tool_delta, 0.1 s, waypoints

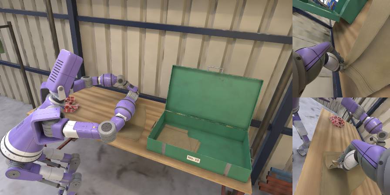R -151 772 1112, -1 100 0, -66 -1 75, 0, tips 12 34 125, 21 48 125, 3 51 127, -13 48 122. L -70 842 1540, 20 91 36, -94 7 34, 1, tips 15 -38 125, 21 -53 126, 4 -55 126, -12 -48 122. Base. Camera 947, 2 48 87, 100 -4 0

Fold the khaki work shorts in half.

R488477528501500500499t509545476i497475486m503483491r500499500 L505490512500500500499t506457475i497528486m501515492r500500500 B500500500
